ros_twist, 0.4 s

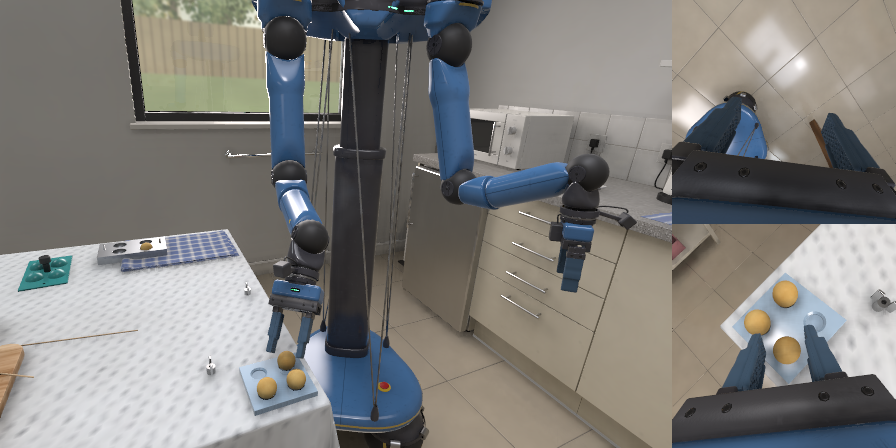R 607 -105 51, 64 -10 -76, -14 -99 1, 46. L 420 468 156, 8 4 -100, 94 -35 6, 94. Base. Camera 1206 16 526, -94 -6 -34, -8 100 5

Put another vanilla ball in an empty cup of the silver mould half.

right_twist: {linear: {x: 0.001, y: 0.002, z: -0.033}, angular: {x: 0.00, y: 0.00, z: 0.00}}
right_gripper: {position: 0.046}
left_twist: {linear: {x: 0.000, y: 0.000, z: 0.000}, angular: {x: 0.00, y: 0.00, z: 0.00}}
left_gripper: {position: 0.094}
cmd_vel: {linear: {x: 0.000, y: 0.000}, angular: {z: 0.000}}
